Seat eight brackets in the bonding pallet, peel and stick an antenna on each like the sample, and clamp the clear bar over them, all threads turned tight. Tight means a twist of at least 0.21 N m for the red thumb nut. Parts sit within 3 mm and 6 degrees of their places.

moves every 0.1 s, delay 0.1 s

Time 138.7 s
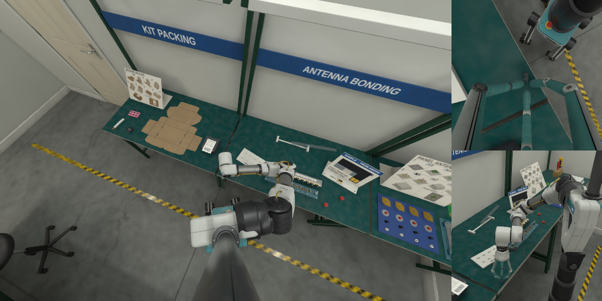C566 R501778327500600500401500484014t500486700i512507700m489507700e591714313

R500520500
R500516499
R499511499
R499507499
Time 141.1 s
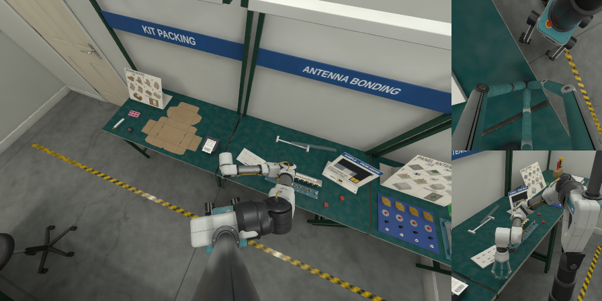C566 R502779327500600500401500485003t500491699i507504699m494503698e591714312

hold
R512499505500508500500
R526498512500516500500
R543497519500526500500
R554496524500533500500
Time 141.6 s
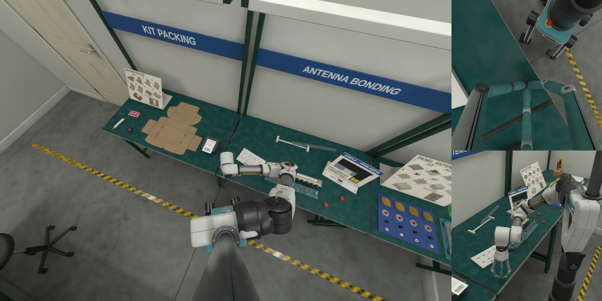C566 R505779329500600499400500491003t500491699i507504699m494503698e594714311

R561495527500538500500e548476478
R564495528500540499500
R565495526500541499500
R566495521500542499500
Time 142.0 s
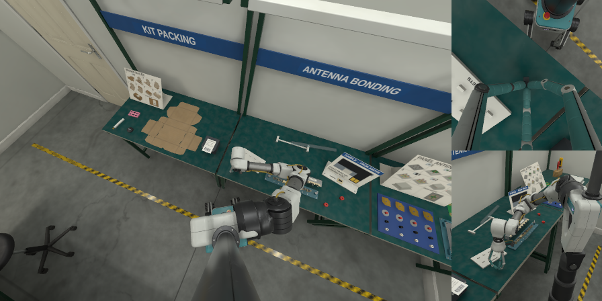C566 R522778337499600499404500528003t500491699i507504699m494503698e607708304

R566495515501542499500
R566494508501542499500
R565494501501542499500
R564494496500543499500
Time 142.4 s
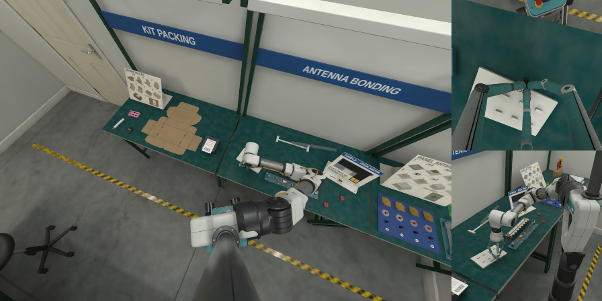C566 R542777343500600499426500568003t500491699i507504699m494503698e620699295

R563495492500543500500
R562494490500543500500
R562494488500542500500
R562494485500542499500
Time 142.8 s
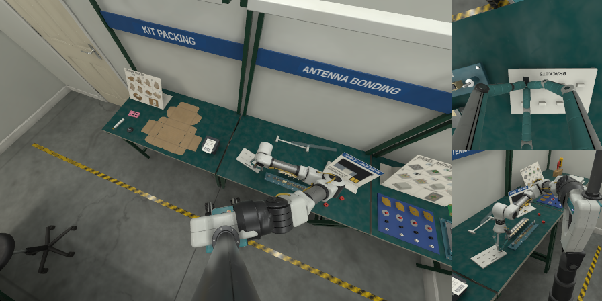C566 R562776341500600500464500593003t500491699i507504699m494503698e632686285

R561494480500543499500
R560494474500543499500
R559494467500543500500
R557494460500542500500
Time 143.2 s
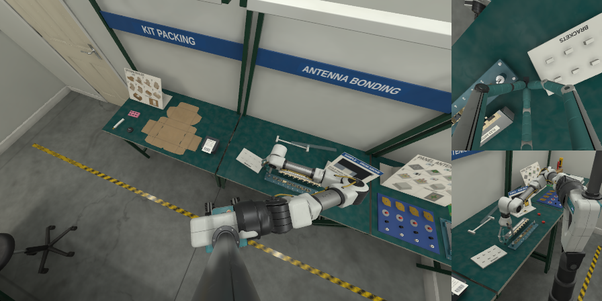C566 R582774336500600500510500600003t500491699i507504699m494503698e640667275

R556494455500541500500
R554494453500540500500e497425479
R551494454500538499500
R546496458500535499500
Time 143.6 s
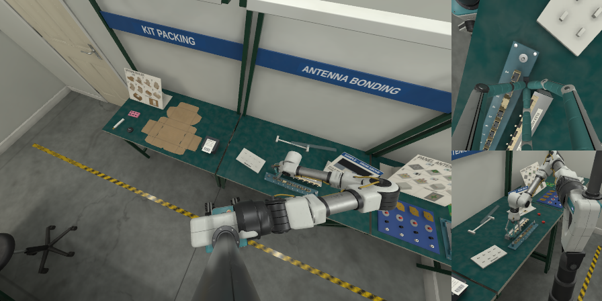C565 R599773324500600500552500585003t500491699i507504699m494503698e642640269

R535503467500527500500
R522511478500518500500
R511511488
hold
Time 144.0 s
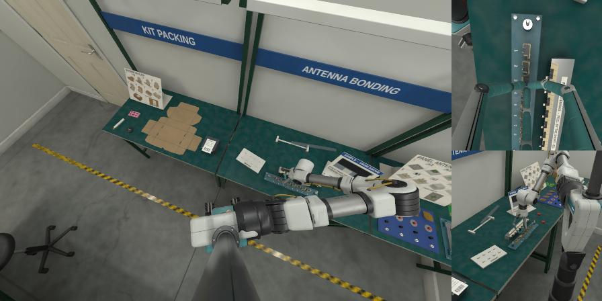C565 R612774313500600500577500564003t500491699i507504699m494503698e640629264

R501503497
hold
hold
hold
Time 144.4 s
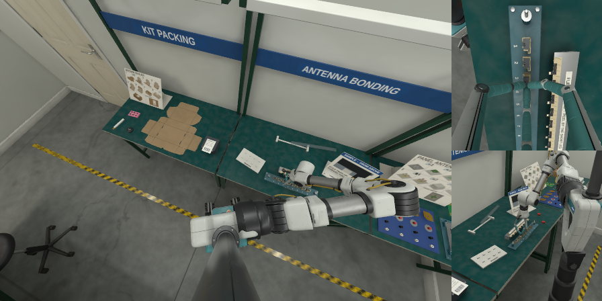C565 R613776312500600500579500562003t500491699i507504699m494503698e640629264

R499501500
R500502500500499500500
R500504500
R500504499
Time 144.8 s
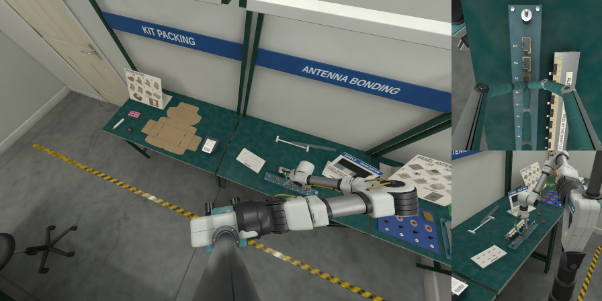C565 R613777312500600499578500562003t500491699i507504699m494503698e640630264

Rt500499500i500499500m499501500
Rt500497501i503501501m496502501
Rt500496501i505503501m494503501
Rt500496501m495503501
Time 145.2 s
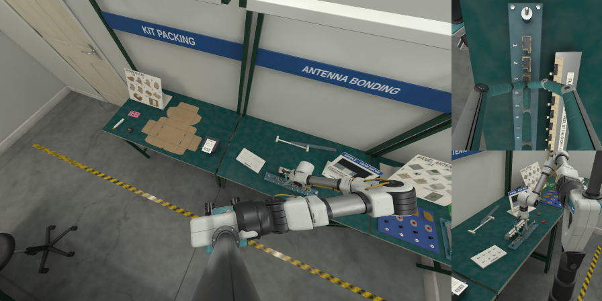C565 R614778312500600499578500563007t500489699i508505699m492505699e641631265

Rt500498500
hold
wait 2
R499487499
R499476499
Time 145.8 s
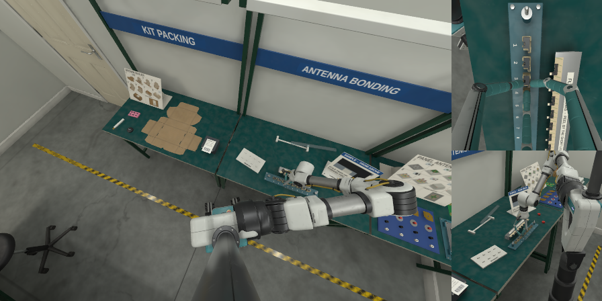C565 R614778312500600499578500563015t500486699i512507700m488507699e641631265

R498467500
R498467499
R498475499
hold
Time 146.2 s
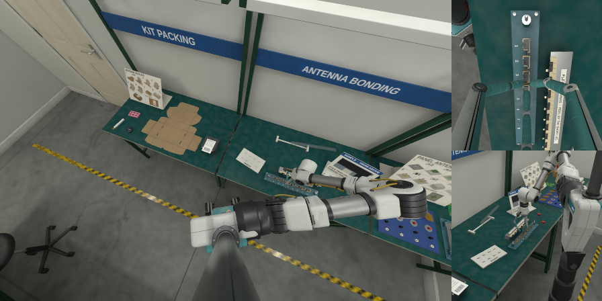C565 R613769312500600500578500562015t500486699i512507700m488507699e639624263

hold
hold
hold
hold
B497496496
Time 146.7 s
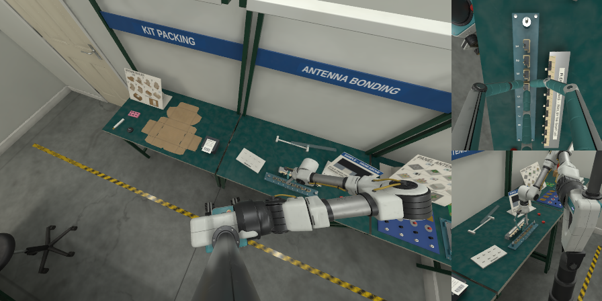C565 R613767312500600500578500563015t500486699i512507700m488507699e638621262

B492489488
B485480480
B479471472
B473463464
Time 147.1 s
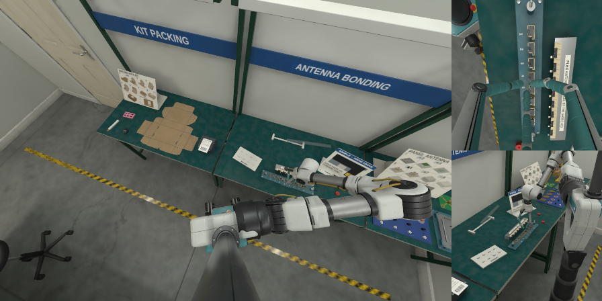C565 R616766312501600499578500563015t500486699i512507700m488507699e640621264

B468457457
B464452452
B460448448
B458446445
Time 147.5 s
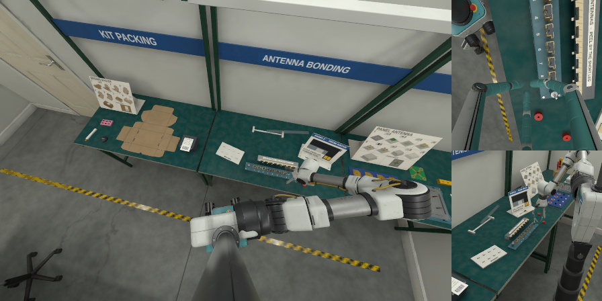C565 R616767312500600499578500562015t500486699i512507700m488507699e636621266

B457445444
B457445443
B457446444
B459448446
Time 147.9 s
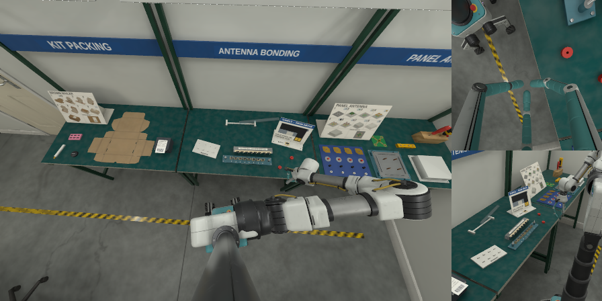C566 R614767312500600499578500563015t500486699i512507700m488507699e634621266

B462451450
B466456455
B471462462
B477468469
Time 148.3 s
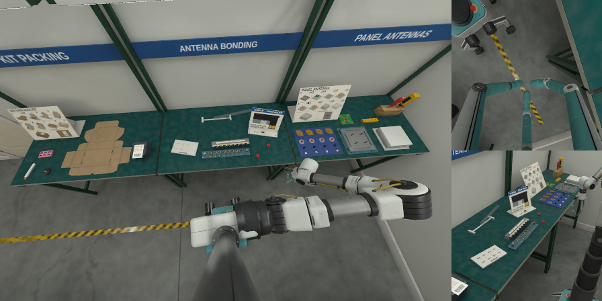C565 R612767312500600500578500562015t500486699i512507700m488507699e633620265

B483476476
B489485484
B495493493
hold
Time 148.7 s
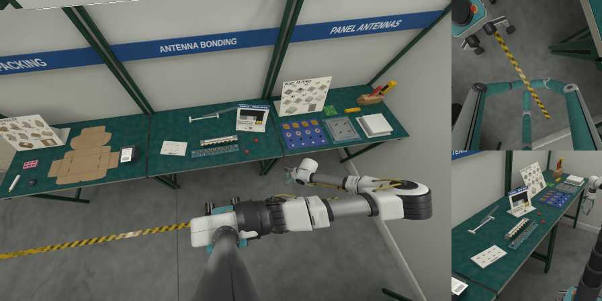C565 R610767312500600500578500563015t500486699i512507700m488507699e634620263

hold
hold
hold
hold
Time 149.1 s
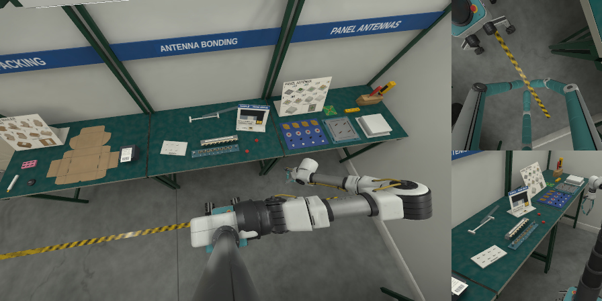C565 R613766312500600500578500562015t500486699i512507700m488507699e638620262

hold
hold
hold
hold
